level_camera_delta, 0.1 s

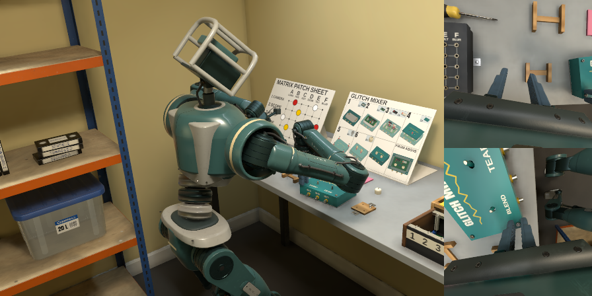R 239 771 1546, -2 100 2, -81 0 -59, 13. L 171 714 1749, 43 89 17, 37 0 -93, 40. Base. Camera 828, -3 37 93, 100 9 0

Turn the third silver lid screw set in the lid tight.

R500500500500500500507 L500500500500500500500 B500500500
